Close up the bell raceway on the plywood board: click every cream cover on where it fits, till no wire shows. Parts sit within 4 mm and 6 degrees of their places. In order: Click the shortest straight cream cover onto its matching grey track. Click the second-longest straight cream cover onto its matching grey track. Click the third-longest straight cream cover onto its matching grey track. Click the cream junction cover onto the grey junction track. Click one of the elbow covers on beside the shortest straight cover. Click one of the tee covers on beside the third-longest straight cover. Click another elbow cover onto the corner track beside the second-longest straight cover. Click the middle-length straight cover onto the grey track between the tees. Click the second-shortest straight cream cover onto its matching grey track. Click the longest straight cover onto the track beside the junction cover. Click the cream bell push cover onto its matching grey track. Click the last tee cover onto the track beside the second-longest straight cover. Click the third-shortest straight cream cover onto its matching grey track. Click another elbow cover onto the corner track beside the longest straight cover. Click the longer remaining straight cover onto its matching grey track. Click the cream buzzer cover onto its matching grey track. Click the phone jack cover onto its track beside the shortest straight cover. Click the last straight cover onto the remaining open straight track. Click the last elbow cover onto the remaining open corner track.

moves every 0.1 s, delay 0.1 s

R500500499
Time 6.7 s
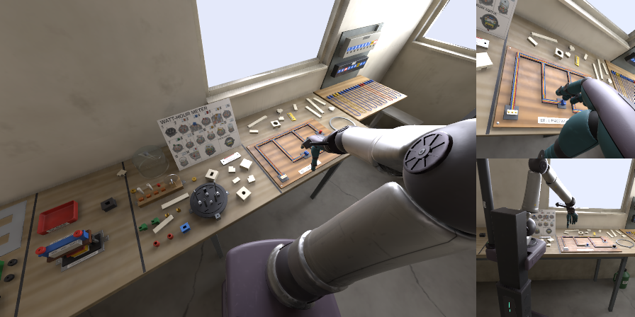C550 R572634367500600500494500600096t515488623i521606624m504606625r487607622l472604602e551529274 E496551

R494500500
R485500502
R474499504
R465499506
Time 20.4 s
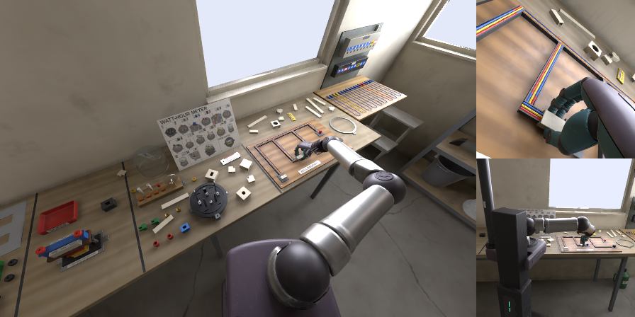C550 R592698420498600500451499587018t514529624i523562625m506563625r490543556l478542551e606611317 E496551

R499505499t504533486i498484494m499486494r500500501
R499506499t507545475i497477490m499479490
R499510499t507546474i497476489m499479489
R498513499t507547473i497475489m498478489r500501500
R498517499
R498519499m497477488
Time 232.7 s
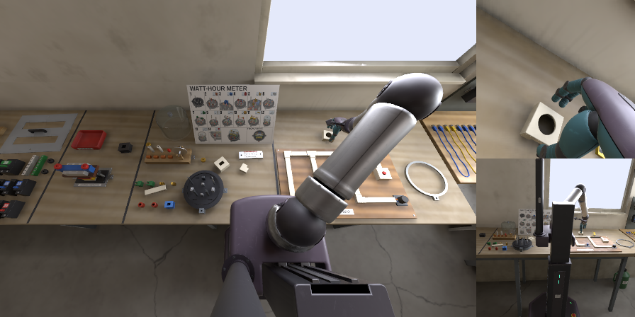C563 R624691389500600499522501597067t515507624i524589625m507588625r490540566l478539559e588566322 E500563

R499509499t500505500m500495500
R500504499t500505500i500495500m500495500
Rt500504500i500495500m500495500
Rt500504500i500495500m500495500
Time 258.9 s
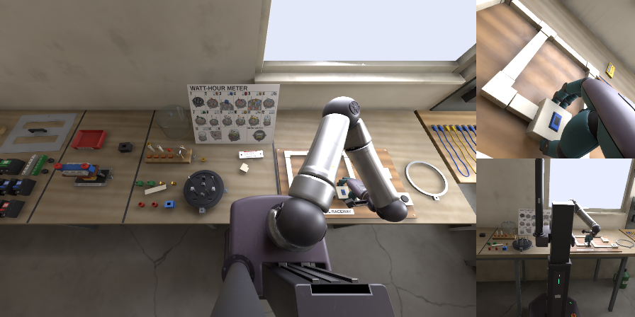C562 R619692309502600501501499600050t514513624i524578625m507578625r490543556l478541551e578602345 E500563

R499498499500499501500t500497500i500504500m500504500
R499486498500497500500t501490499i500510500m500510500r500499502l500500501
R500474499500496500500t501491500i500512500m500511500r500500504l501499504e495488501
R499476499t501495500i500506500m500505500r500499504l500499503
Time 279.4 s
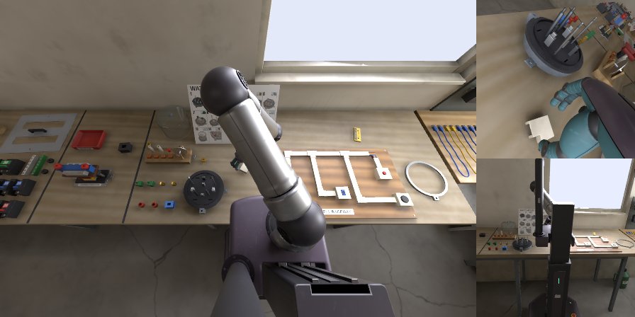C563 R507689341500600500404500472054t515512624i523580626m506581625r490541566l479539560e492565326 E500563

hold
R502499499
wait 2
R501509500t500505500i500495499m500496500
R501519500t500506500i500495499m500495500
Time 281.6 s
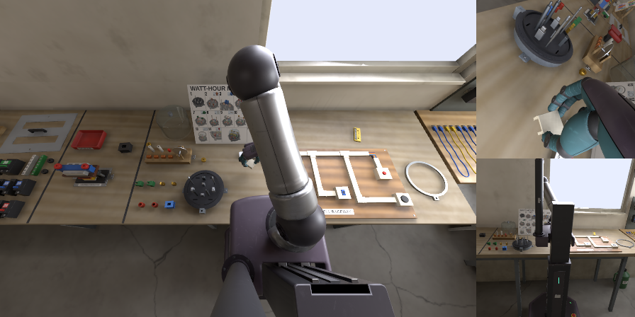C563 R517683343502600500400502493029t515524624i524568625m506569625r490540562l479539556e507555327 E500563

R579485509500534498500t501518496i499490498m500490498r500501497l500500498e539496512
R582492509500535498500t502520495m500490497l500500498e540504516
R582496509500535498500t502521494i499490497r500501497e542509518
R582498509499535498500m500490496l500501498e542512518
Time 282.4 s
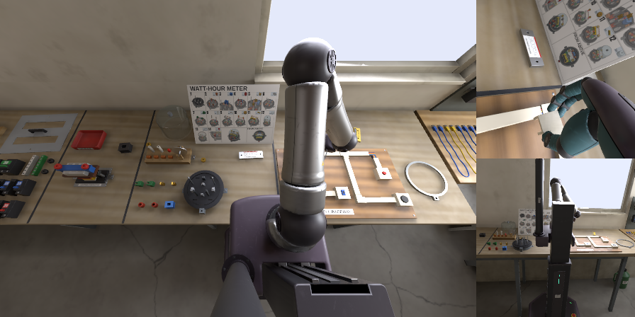C563 R573678349504600496430506571028t515525624i524567625m506568625r490542557l478540551e535557336 E500563

R582499509499534498500e538517509
R582499509499534499500e536518508
R582499509498535499500e535519507
R582500509498535499500e534521506
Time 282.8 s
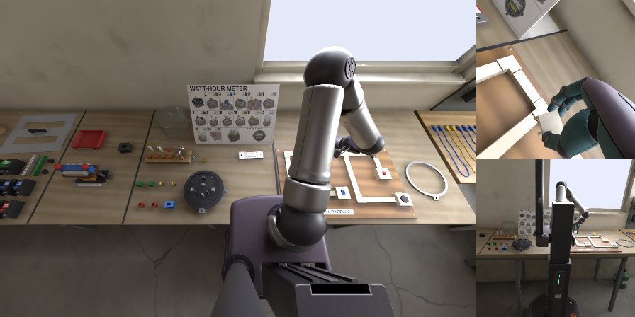C563 R602678352502600492465508593028t515525624i524567625m506568625r490543556l478541551e549563339 E500563

R582500510498535499500e533522505
R582500510499535499500e532524504
R582499510499535499500e532525503
R582499509499535499500e532528502
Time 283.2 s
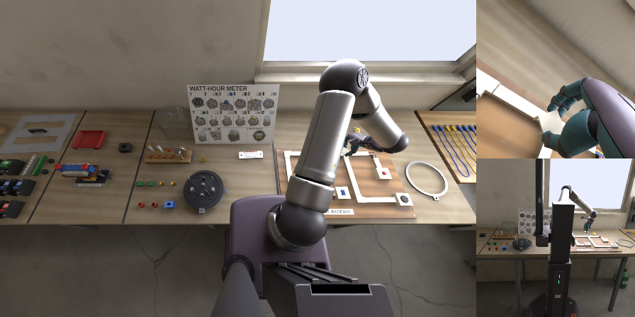C563 R631678356498599489507511599028t515525624i524567625m506568625r490543556l478541551e561571341 E500563

R581500510498535499500e532531501
R580503510498534500500e533536500
R574507509499532500500e532539499
R564514508499529499500
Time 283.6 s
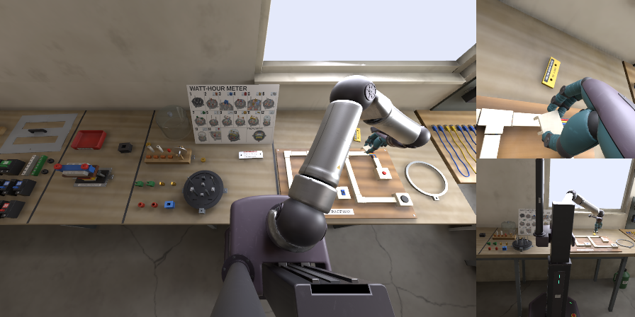C563 R659679359493599488547514587028t515525624i524567625m506568625r490543556l478541551e573582341 E500563

R545521506499523499500
R527524505500517499500
R511518503500510499500
R503509501
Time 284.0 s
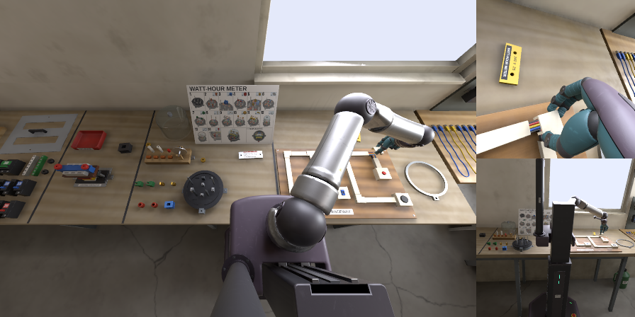C563 R674686360490599490568515571028t515525624i524567625m506568625r490543556l478541551e582595340 E500563

hold
hold
Rt503521494i498489497l500501500
hold
hold
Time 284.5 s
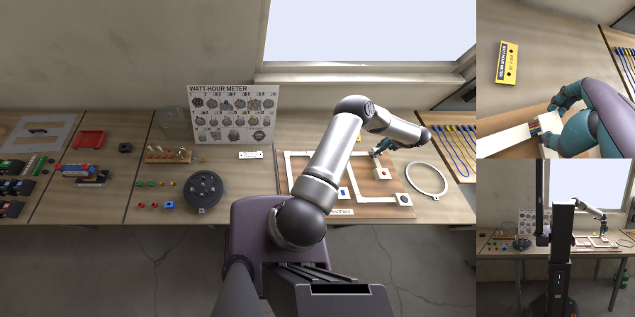C563 R675687361490599490570514570028t515525624i524567625m506568625r490543556l478541551e583597340 E500563

R498499499
R497499499
hold
hold
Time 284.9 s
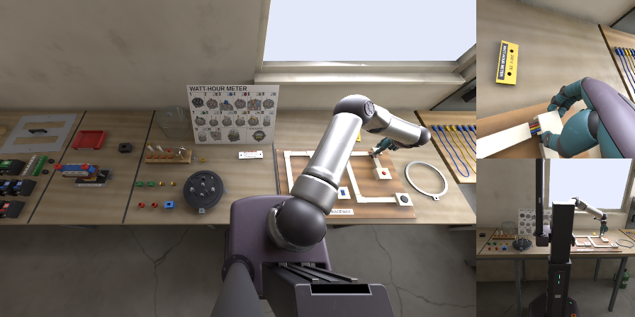C563 R675688361490599490570514570028t516525624i524567625m506568625r490543556l478542551e582597341 E500563

hold
R500504499501499501500
R501509498502498502500
R501511498
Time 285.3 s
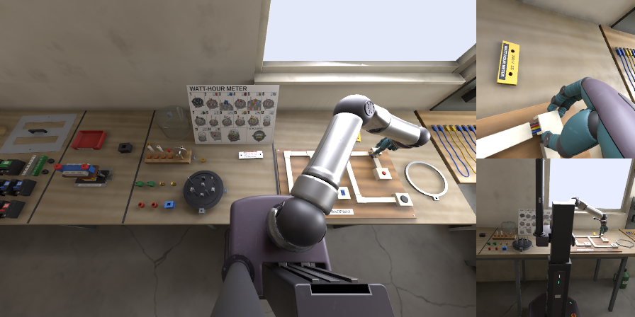C563 R675688361490599490569514570028t516525624i524567625m506568625r490543556l478542551e583597341 E500563

R500509498
R498504498501500500500
R496501497
R496500496
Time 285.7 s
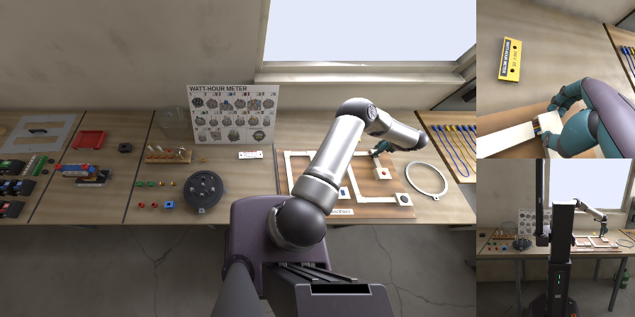C563 R675691360488599491569514571028t516525624i524567625m506568625r490543556l478542551e585598339 E500563

R496500496
R496499496503500497500e496497502
R496500497506500495500
R497501497507500493500t501521494
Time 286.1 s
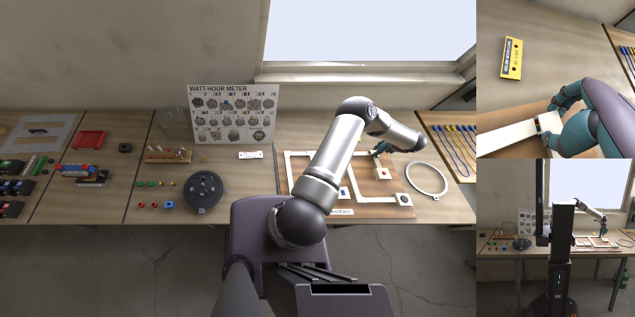C563 R674692359490599493569512572028t516525624i524567625m506568625r490543556l478542551e584597340 E500563

R498503498506500494500
R498507498504500495500
R499510498503500497500
R499508499502500498500
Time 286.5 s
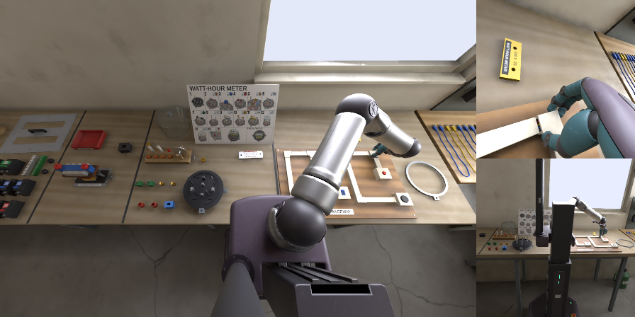C563 R674693359497600500569502572028t515524624i524567625m506568625r490543556l478542551e583595340 E500563

R499506499
hold
hold
R499506499t502527491i497488496m500489496
R499507499t504541482i497480493m500481492r500500501l501499500
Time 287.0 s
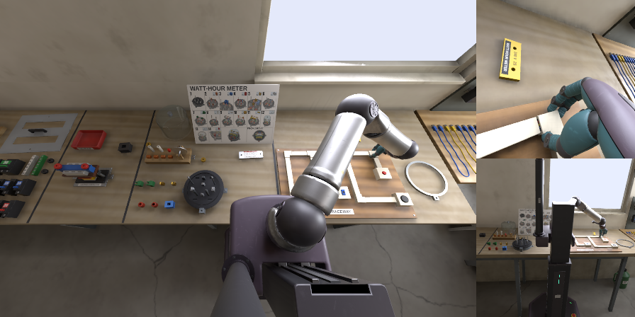C563 R674693360499600502569500572028t515524624i524566625m506567624r490543556l478542551e584595340 E500563

R499510499t506547476i496476491m499478490
R499514499t506547476m499477490l501500500
R499516499r499500499
R500518498i498477491
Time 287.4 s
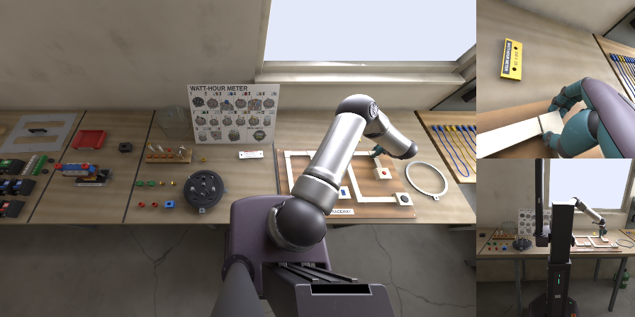C562 R674694360499600502569499572026t514525624i522566625m504566624r490543557l478541551e585595340 E500563

R500518498
hold
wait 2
R500508499t502525492i497488497m501489496
R500501499t499500500i499500500m500500501
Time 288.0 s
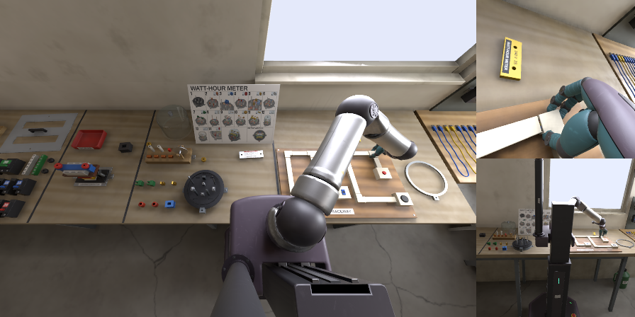C562 R675694360499600502569499572024t515526623i525565624m504565624r489543556l478542551e585596340 E500563

R500499500t500498500i500502500m500502500
R500498499t500497500i500504500m500504500
R499488499t500491500i500511500m500511500r500499502l500499501
R499474499t500482500i500521500m501520500r501497503l500499503e493486501
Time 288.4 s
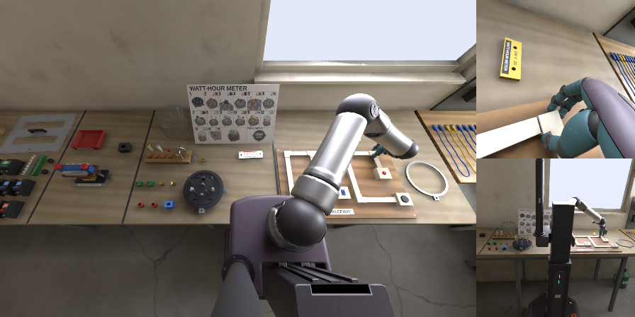C563 R674694359498600501569500572030t515522624i525568625m504567625r489543556l478542551e584595339 E500563

R499455498500501500500t500483500i499514500m502514500r500498506l500499503e487475501
R498442497500503499500t500492500i499507500m502508500r500499504l501498506e483468501
R497431495500504499500t500500501r500500503e479462499
R496426491499504499500r500500502l500500503e477459496
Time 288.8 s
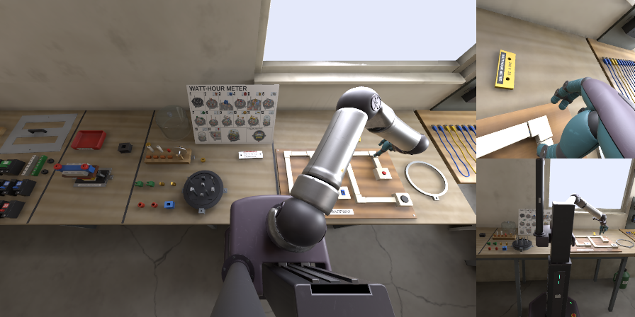C563 R674681359499600501570500571064t515506624i524585625m506584625r490540561l478540555e580587340 E500563

R493426482499505500500t500502500r500500502l500500502e476459493
R489433473499505500500r500500502l500500502e477460491
R485454461499504500500r500500502e480465490
R482475454500504500500r500500502e486472490
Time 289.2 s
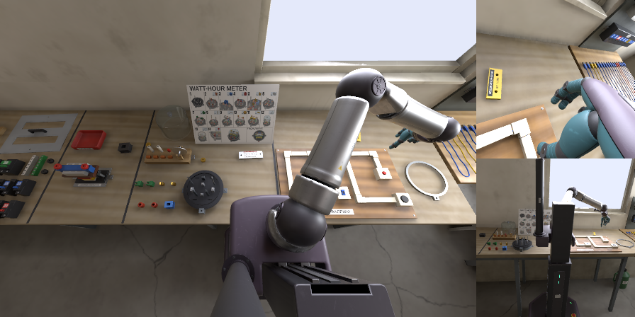C563 R672656354500600501574500567061t515509624i524585625m506585625r490540564l478539559e572573338 E500563

R483492455500503500500r500500502
R486498463
R491499477499501500500
hold
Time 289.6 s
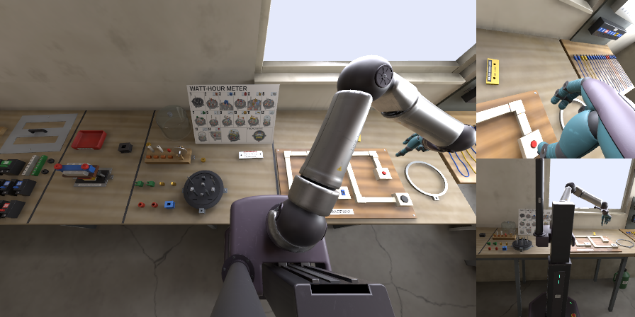C563 R666650340500600501577500564061t515509624i524585625m506585625r490540566l478539560e568564334 E500563

hold
R499500498
hold
hold
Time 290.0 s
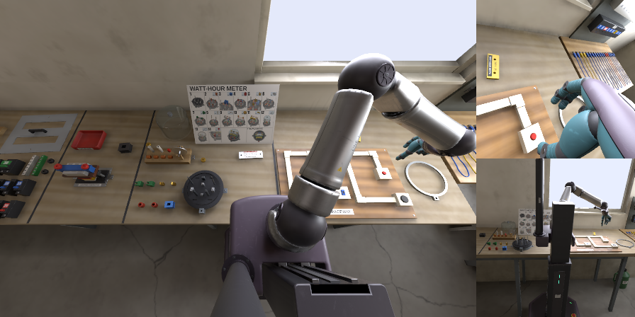C563 R665650337500600500577500564061t515509624i524585625m506585625r490540566l478539560e567563334 E500563

hold
hold
hold
hold
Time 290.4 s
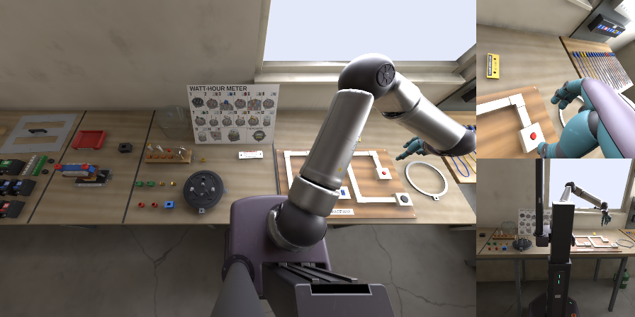C563 R665650337500600500577500564061t515509624i524585625m506585625r490540566l478539560e567563334 E500563

hold
hold
hold
hold
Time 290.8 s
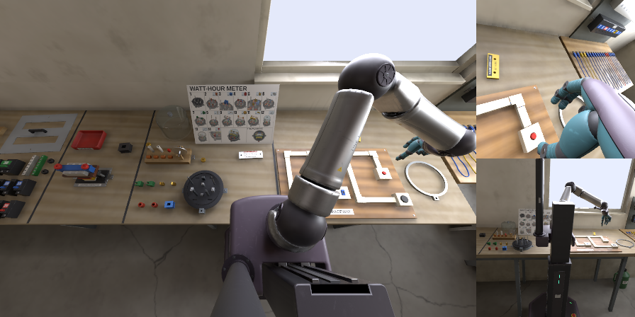C563 R665650337500600500577500564061t515509624i524585625m506585625r490540566l478539560e567563334 E500563

done
